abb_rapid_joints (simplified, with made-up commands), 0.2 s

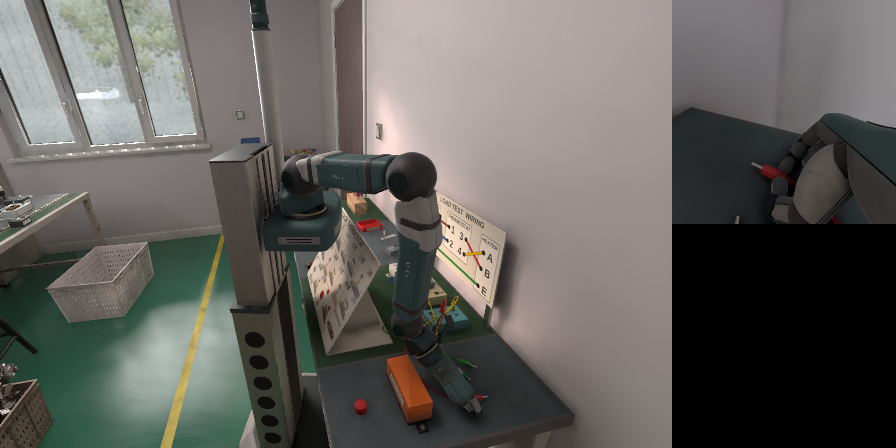R joints 39 75 109 -53 49, 484 -302 797, 56 13 -82, 23 -97 0, 2, tips 18 32 106, 19 53 108, 6 45 63. Torso joints 782. Base. Camera 234 -839 1491, -10 91 -40, 100 9 -4
MoveAbsJ [39.4,75.2,108.8,-53.1,49.4], v10, fine, tool0;
g_MoveTo 2.4;
Set_thumb [17.8,31.7,105.8];
Set_index [18.9,53.1,108.0];
Set_middle [6.1,45.2,62.7];
Set_torso [782.1];
Set_base [0.0,0.0,0.0];

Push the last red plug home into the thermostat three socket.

MoveAbsJ [39.0,71.2,112.4,-52.7,47.5], v150, fine, tool0;
g_MoveTo 0.2;
Set_thumb [18.3,38.9,102.3];
Set_index [20.9,43.6,101.9];
Set_middle [6.1,45.4,62.8];
